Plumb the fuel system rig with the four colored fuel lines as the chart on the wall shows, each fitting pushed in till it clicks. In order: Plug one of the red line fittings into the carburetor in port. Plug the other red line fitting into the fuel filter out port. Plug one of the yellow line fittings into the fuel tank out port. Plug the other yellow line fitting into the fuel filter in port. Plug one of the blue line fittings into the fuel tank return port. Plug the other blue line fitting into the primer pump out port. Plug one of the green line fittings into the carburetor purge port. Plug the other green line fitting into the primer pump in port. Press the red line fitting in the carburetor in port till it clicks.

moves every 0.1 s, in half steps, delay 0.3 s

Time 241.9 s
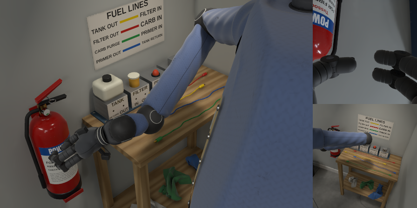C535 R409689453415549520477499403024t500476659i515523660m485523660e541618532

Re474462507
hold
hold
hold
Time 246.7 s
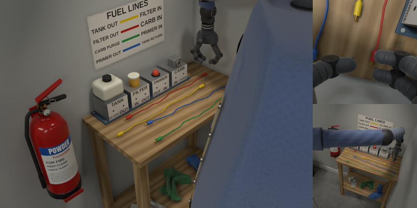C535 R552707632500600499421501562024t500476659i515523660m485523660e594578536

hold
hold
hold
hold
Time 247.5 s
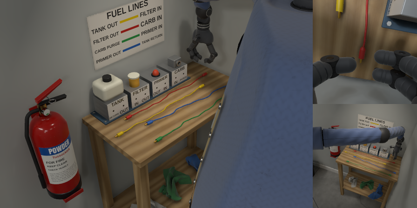C535 R548708636500600500424500566024t500476659i515523660m485523660e583581538

hold
R500498496
R502514496
R508534497500502500500e452526507
R512554500e443538507
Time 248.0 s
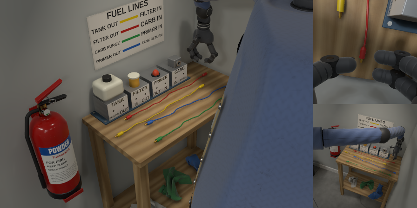C535 R549707636500600500425500566024t500476659i515523660m485523660e584581538

R510562501500502500500e439548505
R508560497502502499500
R505546497502502499500
R504538495
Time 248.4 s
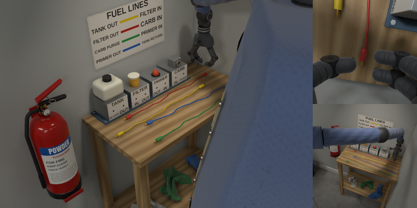C535 R550714637500600499425500566024t500476659i515523660m485523660e579584538

R501532494
R501526494
R502516496
hold
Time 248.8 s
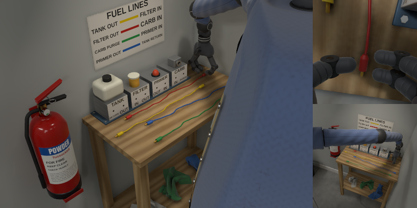C535 R551726637500600499426501567024t500476659i515523660m485523660e573590538

hold
R503500493t500504500i500497501m500497501
Rt500505500i500496501m500496501
Rt500505500
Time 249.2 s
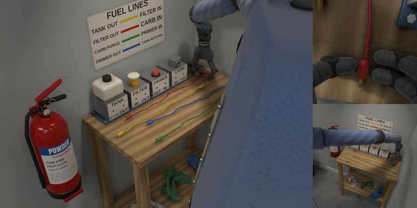C535 R551731637500600499426501567024t500476659i515522659m485522659e571594538

Rt500504500i500495500m500495500
Rt500503500i500495500m500495500
Rt500503500
Rt500503500i500496501m500496501
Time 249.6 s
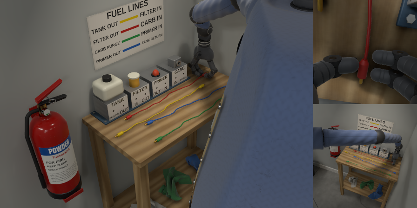C535 R551731638500600500426500567017t500480659i515519660m485519660e571594538

Rt500498500i500496501m500501501
R502500492i500496500
Ri500495500
Ri500495500
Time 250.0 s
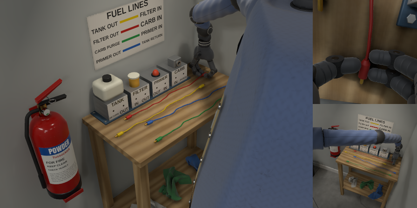C535 R551731637500600500426500567010t500483659i515515660m485515660e571594538

hold
Ri500495500
hold
Ri500495500
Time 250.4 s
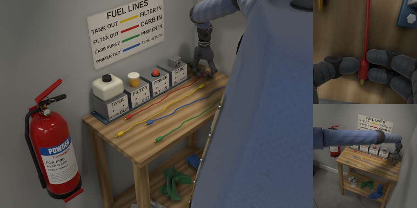C535 R551731637500600500426500567010t500481658i515511660m485516660e572593538

Ri500495500
hold
Rt500504499i500499499m500499500
Rt500511495i500494496m500493497
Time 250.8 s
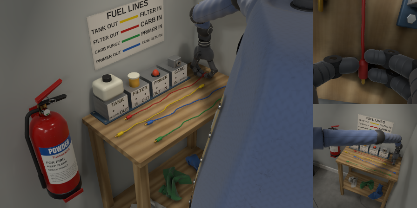C535 R551731637500600500426500567009t500480659i515508660m485516660e572593538

Rt500517491i500489493m500488494
Rt500518490i500486492m500486493
hold
Ri500486492m500486493
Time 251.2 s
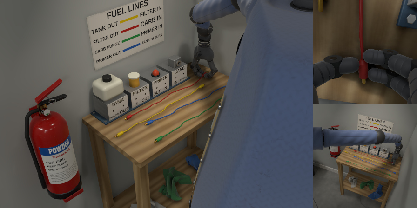C535 R551731637500600500426500567009t500480659i515507660m485516660e572593538

Rt500515491i500486492
hold
hold
hold
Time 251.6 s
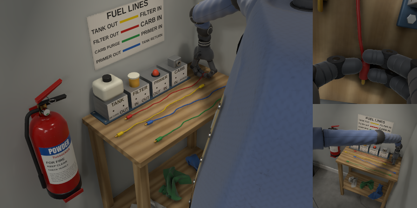C535 R551731637500600500426500567003t500485657i515506659m485515659e572593538

hold
hold
hold
hold
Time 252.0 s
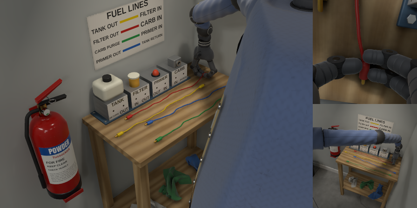C535 R551731637500600500426500567003t500485657i515506659m485515659e572593538

R503486493
R503472493500498500500
R503462493500492500500
R504456495500484500500t500514492i500487492m500487494
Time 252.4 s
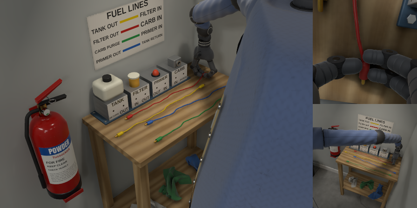C535 R551731637500600500426500567003t500485657i515506659m485515659e572593538

R500446493500470500500t500511494i500489494m500489495
R504436491500458500500t500512494
R499434477498450501500
R499442461498446501500t500514493i500487492m500487494
